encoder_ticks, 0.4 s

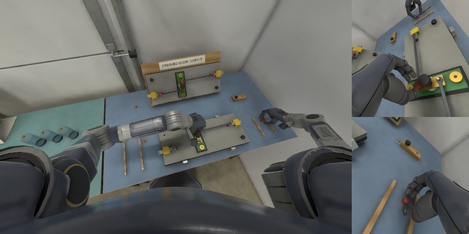R joints 84 65 -102 48 123 -43 -74, 459 -561 24, 8 2 -100, 96 26 8, 24, tips 15 28 124, 24 66 125, 6 66 125, -10 40 66, -21 39 60. L joints 21 41 -92 101 28 -58 21, 362 -114 97, 4 -7 -100, -50 86 -8, 21, tips 15 -29 124, 24 -65 125, 6 -65 125, -10 -40 66, -21 -39 59. Torso joints 698. Base. Head 0 60. Camera 100 -3 692, 50 0 -87, 0 -100 0
3003,2786,893,2593,3443,1562,1207,24,15,28,124,24,66,125,6,66,125,-10,40,66,-21,39,60,2287,2517,1004,3198,2365,1394,2284,21,15,-29,124,24,-65,125,6,-65,125,-10,-40,66,-21,-39,59,698,0,0,2048,2049,2732

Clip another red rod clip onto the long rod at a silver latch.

2997,2785,879,2581,3467,1570,1190,24,15,27,124,24,66,125,6,66,125,-10,40,66,-21,39,60,2287,2518,1005,3199,2366,1393,2284,22,15,-29,124,24,-66,125,6,-65,125,-10,-40,65,-21,-39,59,697,0,0,2048,2049,2730
